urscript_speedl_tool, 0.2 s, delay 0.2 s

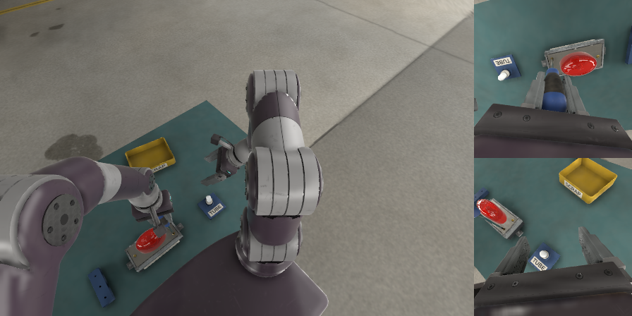R -102 682 428, -73 68 4, 5 -1 100, 85. L -223 670 250, -1 100 0, -95 -1 -32, 30. Base. Camera 861, 0 82 58, 100 0 0

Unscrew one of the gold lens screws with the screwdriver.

speedl(in_tool([0.000, -0.001, -0.001, 0.00, 0.00, 0.00]), a=5) # right
rq_move(24) # right
speedl(in_tool([0.001, -0.002, -0.001, 0.03, 0.05, -2.18]), a=5) # left
rq_move(198) # left
set_base([0.000, 0.000, 0.00])
